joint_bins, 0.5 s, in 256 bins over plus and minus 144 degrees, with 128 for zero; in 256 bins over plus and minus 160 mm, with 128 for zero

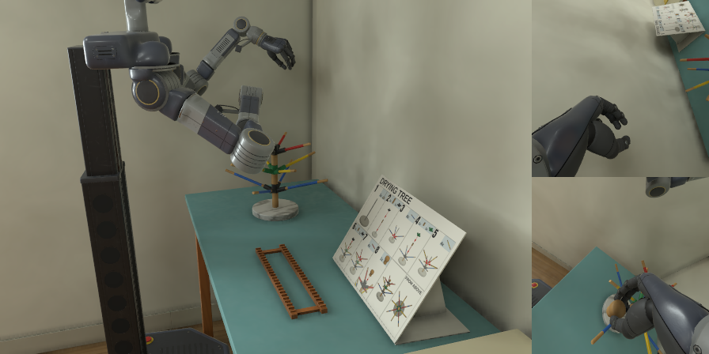R joints 24 60 -81 108 73 -71 -16, 329 64 282, 0 0 -100, -7 100 0, 26, tips 14 25 124, 23 66 125, 6 66 125, -10 43 56, -22 42 51. L joints 66 78 -39 79 86 -81 -61, 565 411 534, 56 16 -81, -53 82 -20, 18, tips 15 -30 124, 24 -64 126, 6 -64 125, -10 -40 66, -21 -39 60. Torso joints 689. Base. Camera 158 -1484 718, 15 94 -32, 99 -17 -3

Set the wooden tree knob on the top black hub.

114 138 137 115 128 127 139 28 128 128 128 128 128 128 128 128 128 128 128 128 128 128 128 128 128 128 128 128 128 128 50 128 128 128 128 128 128 128 128 128 128 128 128 128 128 128 128 128 128 128
